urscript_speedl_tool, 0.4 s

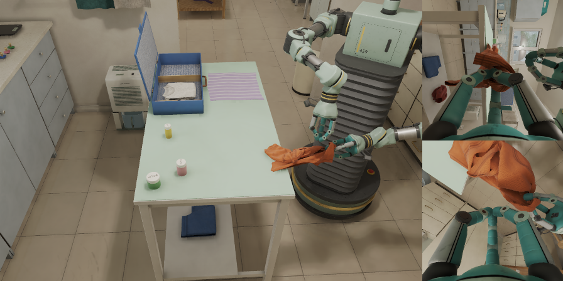R 424 876 1011, -10 94 -32, 98 14 12, 0, tips 0 -8 146, 7 4 145, -6 4 147. L 497 975 1035, -95 6 -31, 11 -86 -49, 0, tips 0 1 146, 1 -8 147, -14 1 152. Base. Camera 1855, 0 66 75, 100 1 0

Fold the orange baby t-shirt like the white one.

speedl(in_tool([0.000, 0.000, 0.000, 0.00, 0.00, 0.00]), a=5) # right
rq_move(255) # right
set_thumb([0.000, 0.000, 0.000]) # right
set_index([0.000, 0.000, 0.000]) # right
set_middle([0.000, 0.000, 0.000]) # right
speedl(in_tool([0.001, 0.002, -0.011, 0.00, 0.00, 0.00]), a=5) # left
rq_move(154) # left
set_thumb([0.000, 0.000, 0.000]) # left
set_index([0.000, 0.000, 0.000]) # left
set_middle([0.000, 0.000, 0.000]) # left
set_base([0.000, 0.000, 0.000])
